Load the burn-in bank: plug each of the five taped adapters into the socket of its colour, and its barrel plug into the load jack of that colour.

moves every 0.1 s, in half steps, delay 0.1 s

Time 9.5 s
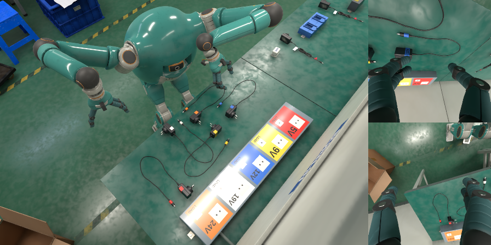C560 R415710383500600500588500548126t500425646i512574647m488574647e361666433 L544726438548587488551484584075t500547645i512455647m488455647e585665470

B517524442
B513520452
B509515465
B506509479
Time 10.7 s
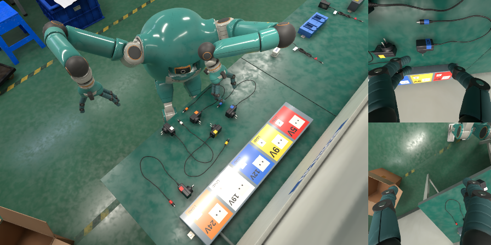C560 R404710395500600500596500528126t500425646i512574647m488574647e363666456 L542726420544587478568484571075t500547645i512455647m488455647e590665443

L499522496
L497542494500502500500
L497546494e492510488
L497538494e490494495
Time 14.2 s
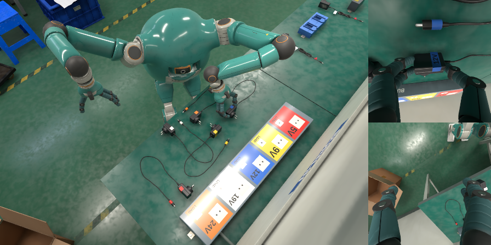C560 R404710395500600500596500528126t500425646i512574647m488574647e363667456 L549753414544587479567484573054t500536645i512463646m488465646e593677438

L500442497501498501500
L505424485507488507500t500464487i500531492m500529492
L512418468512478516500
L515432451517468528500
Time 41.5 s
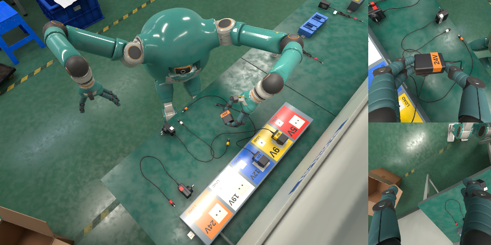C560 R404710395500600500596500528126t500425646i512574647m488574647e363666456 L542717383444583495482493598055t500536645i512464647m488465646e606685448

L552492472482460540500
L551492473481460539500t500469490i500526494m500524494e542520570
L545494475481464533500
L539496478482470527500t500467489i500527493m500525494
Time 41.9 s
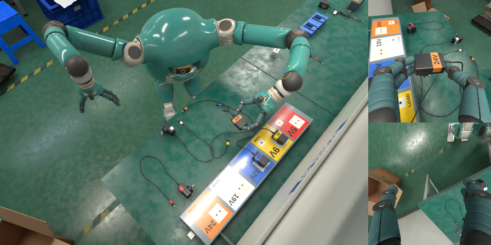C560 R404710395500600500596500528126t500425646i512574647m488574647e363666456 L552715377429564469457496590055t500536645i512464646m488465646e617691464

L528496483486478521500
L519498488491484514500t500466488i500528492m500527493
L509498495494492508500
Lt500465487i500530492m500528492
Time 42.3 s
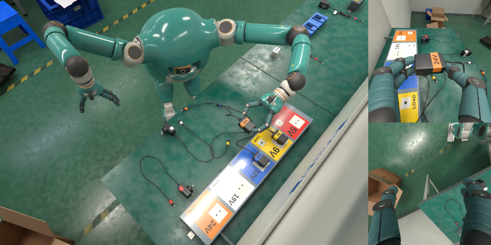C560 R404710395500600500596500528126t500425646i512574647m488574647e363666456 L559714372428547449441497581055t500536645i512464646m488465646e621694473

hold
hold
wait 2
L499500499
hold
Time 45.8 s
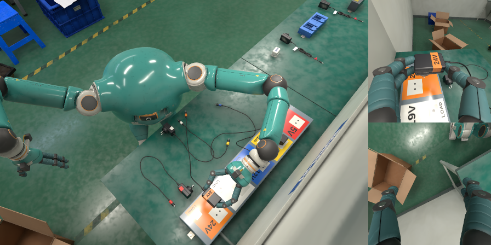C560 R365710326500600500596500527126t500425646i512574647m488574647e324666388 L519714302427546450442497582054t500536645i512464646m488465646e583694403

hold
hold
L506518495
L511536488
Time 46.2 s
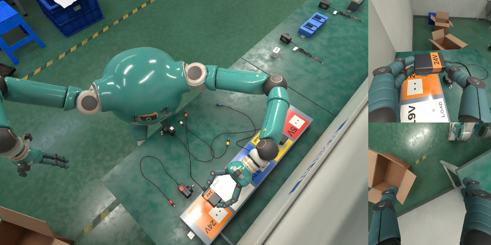C560 R365710326500600500596500527126t500425646i512574647m488574647e324666388 L519714302427546450442497582054t500536645i512464646m488465646e583694403

L514550482
L517556480499498499500
L518554481
L518546484
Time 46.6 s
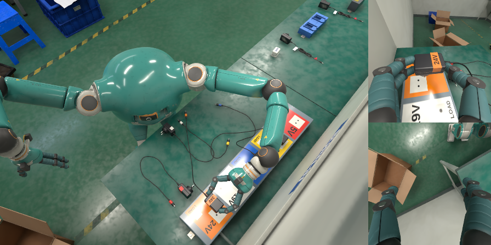C560 R365710326500600500596500527126t500425646i512574647m488574647e324666388 L522724299427546449442498581054t500536645i512464646m488465646e583699401

L513538488
L510528491
L505514493
hold
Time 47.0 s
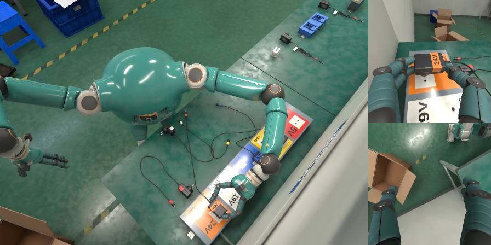C560 R365710326500600500596500527126t500425646i512574647m488574647e324666388 L525733296427546449442498581054t500536645i512464646m488465646e583704399

hold
L501500501
hold
hold
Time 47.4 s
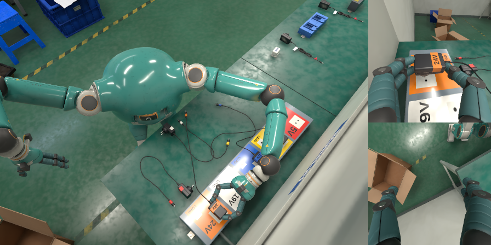C560 R365710326500600500596500527126t500425646i512574647m488574647e324666388 L525733296428546449442498581054t500536645i512464646m488465646e583704399

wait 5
L503502503
L503506506
L501508507
L500508506500500503500
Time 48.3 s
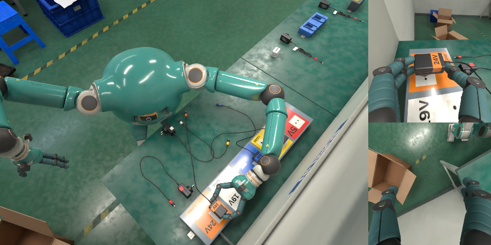C560 R365710326500600500596500527126t500425646i512574647m488574647e324666388 L526734296428546449441498581054t500536645i512464646m488465646e583704399

L498508504
L500510503
L500512500
L500514500
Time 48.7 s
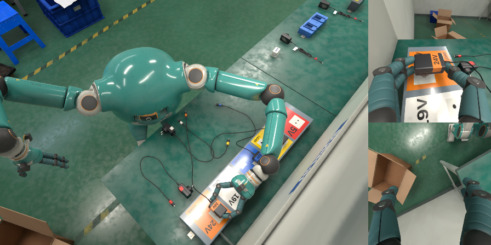C560 R365710326500600500596500527126t500425646i512574647m488574647e324666388 L526736297427545449441497581054t500536645i512464646m488465646e583705400

L500518500e500500500
L501524501
L504526502503500497500
L504530502507500496500
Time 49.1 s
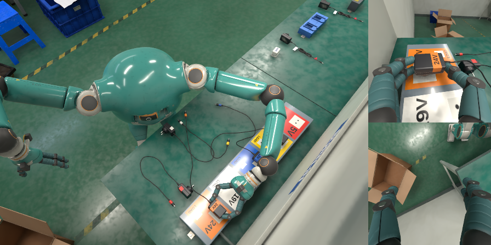C560 R365710326500600500596500527126t500425646i512574647m488574647e324667388 L525739297427545449441498581055t500536645i512464646m488465646e583706400

L506534503510500496500
L507540505510500496500
L507538505
hold
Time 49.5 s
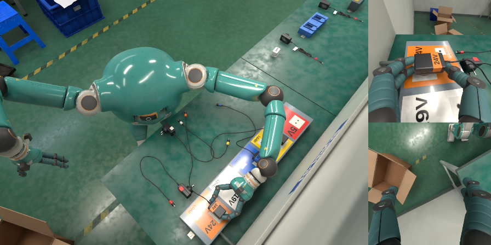C560 R365710327500600500596500527126t500425646i512574647m488574647e324666388 L525742297428547450441496581055t500536645i512464646m488465646e583707399

hold
hold
L506520503504500499500
L504508502500500500500
L501500501499500501500
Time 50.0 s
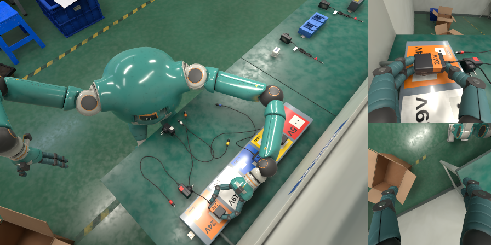C560 R365710327500600500596500527126t500425646i512574647m488574647e324667388 L525742297428547450441497581055t500536645i512464646m488465646e583707399

L501494501499500501500
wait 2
L503498500t500472492i500522495m500521495
L504502502t500490498i500508499m500507499
Lt500501500i500499500m500499500
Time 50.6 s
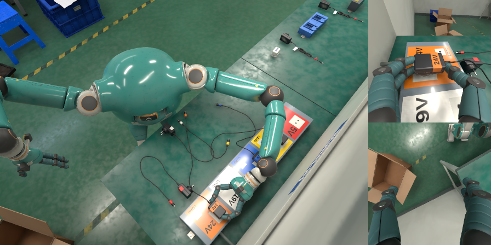C560 R365710326500600500596500527126t500425646i512574647m488574647e324667388 L525741297427546449441497581055t500536645i512464646m488465646e583707400

L503502503500500500500t500502500i500498500m500498500
Lt500503500i500497500m500497500
L501502501t500503500i500496500m500496500
Lt500504500i500496500m500496500
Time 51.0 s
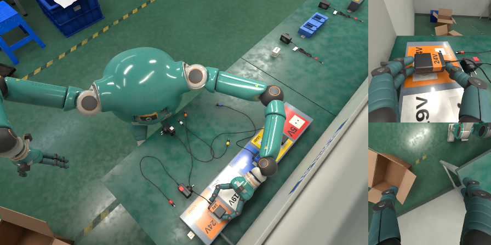C560 R365710326500600500596500527126t500425646i512574647m488574647e324666388 L526742297427545449441498581061t500540645i512461646m488462646e583707400

Li500498500
hold
L499502499
hold
hold
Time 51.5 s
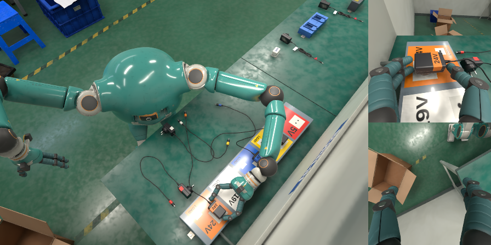C560 R365710326500600500596500527126t500425646i512574647m488574647e324666388 L526742297427545449441498581067t500543645i512458646m488459646e583708400

hold
L512482511t500503500i500496500m500496500
L524464521500498500500
L515454535504486496500t500503500m500496500
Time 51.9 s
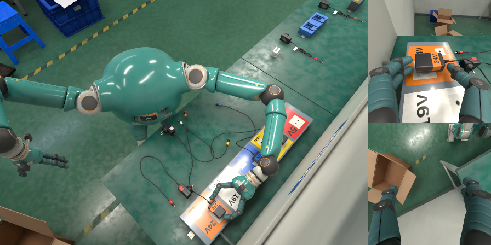C560 R365710326500600500596500527126t500425646i512574647m488574647e324667388 L528739299427545448441498581070t500544645i512457647m488457646e584707401

L497452541510476491500
L476466536512472489500e502432541
L462486526513472491500
L458494522513474491500
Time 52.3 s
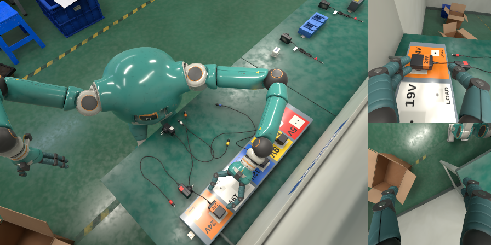C560 R365710327500600500596500527126t500425646i512574647m488574647e324666388 L525731306441554440428497569074t500546645i512455646m488455646e585695411

L458494522513474491500
L455492522515470492500
L452492522516468494500
L451492523519466494500
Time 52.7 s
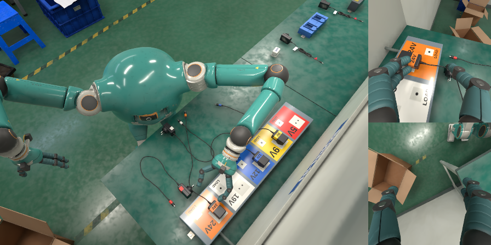C560 R365710326500600500596500527126t500425646i512574647m488574647e324666388 L516730311458564435414496551074t500546645i512455646m488455646e584687410

L451492523519464494500
L438490527523456496500e463470420
L419486536531444496500e435454386
L406484542536436498500e407444371
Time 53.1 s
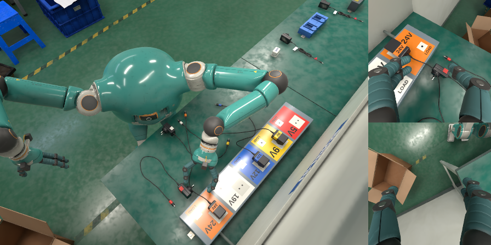C560 R365710326500600500596500527126t500425646i512574647m488574647e324666388 L504728317481575437403493522075t500546645i512455646m488455646e579683398

L404484543537434502500e386442379
L407486543535434506500
L407488543533434510500
L407492543533436516500
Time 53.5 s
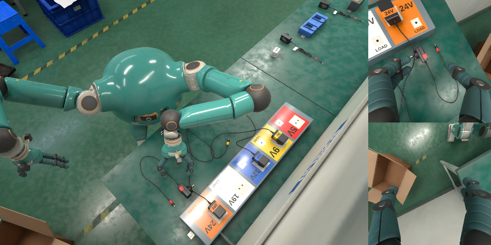C560 R365710326500600500596500527126t500425646i512574647m488574647e324667388 L485725325503588453403492477075t500546645i512455646m488455646e555671372

L407494543530436521500
L407496543526436525500e422482471
L409500545524436530500
L409504545521436532500
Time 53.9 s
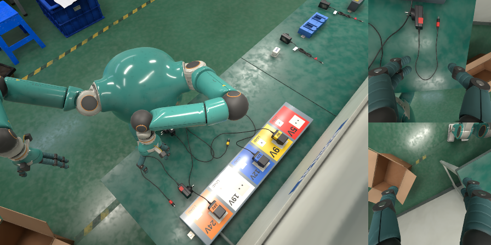C560 R365710326500600500596500527126t500425646i512574647m488574647e324666388 L462723337505598480432489428075t500546645i512455646m488455646e534666362

L409506545517436533500
L409506545512436535500
L408506548507436537500
L410506549501436537500
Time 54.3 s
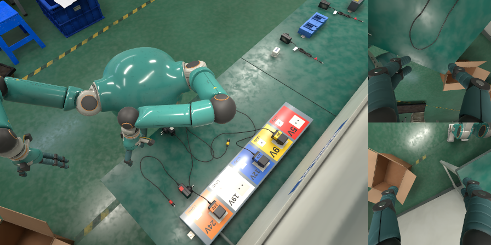C560 R365710326500600500596500527126t500425646i512574647m488574647e324666388 L441725347487598489478486403075t500546645i512455646m488455646e524665358

L410508549498436537500
L415508547495440534500
L426508540491448529500e438490500
L440506532492460524500e442512490
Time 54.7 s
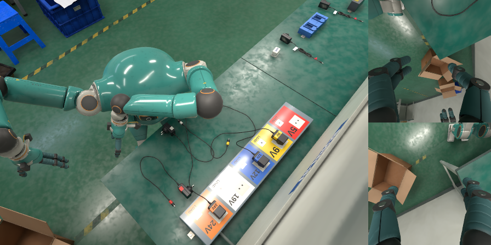C560 R365710326500600500596500527126t500425646i512574647m488574647e324666388 L421726357470592475527483405075t500546645i512455646m488455646e513659360

L458504522493470517500e452518489
L477502513495482510500e469514493
L491500505e488510495
Le499502499
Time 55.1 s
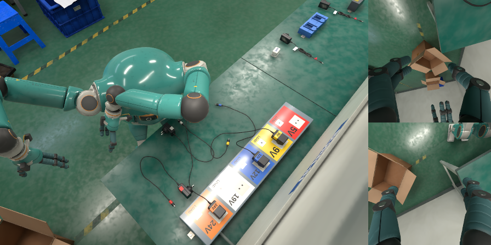C560 R365710326500600500596500527126t500425646i512574647m488574647e324666388 L413727362466587465546483413075t500546645i512455646m488455646e502662358

hold
L500500500
hold
B500501500
B499503502
B497507505
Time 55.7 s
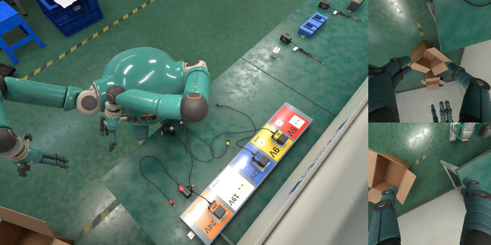C560 R365710326500600500596500527126t500425646i512574647m488574647e324666388 L413727362466587465546483413075t500546645i512455646m488455646e502662358

B495513508
B493518512
B492522515
B490525517
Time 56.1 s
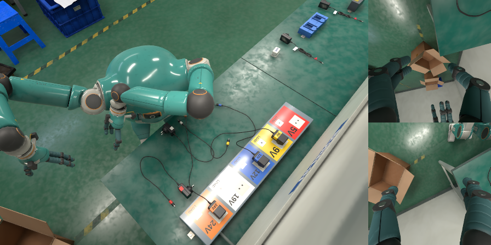C560 R370710327500600500596500529126t500425646i512574647m488574647e330666388 L417727364466587464548483414075t500546645i512455646m488455646e508662363

B489529519
B488531521
B487533522
B486535523
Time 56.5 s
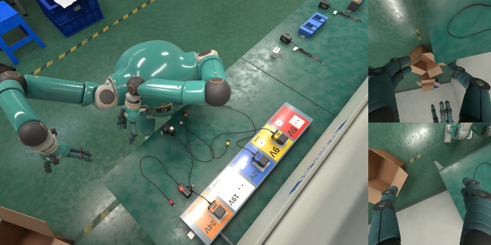C560 R389710332500600500594500535126t500425646i512574647m488574647e344666390 L434727371469587462553483417075t500546645i512455646m488455646e523662375

B486536524
B486536524
B486535523
B487533522
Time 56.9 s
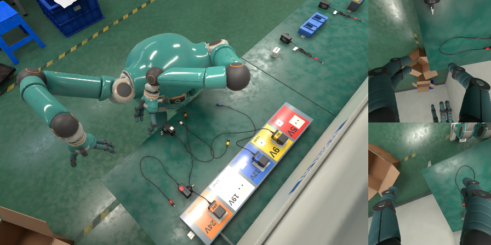C560 R411710339500600500591500542126t500425646i512574647m488574647e361666393 L452727381471587460559483421075t500546645i512455646m488455646e541662391

B488531521
B489529520
B490526518
B492522515
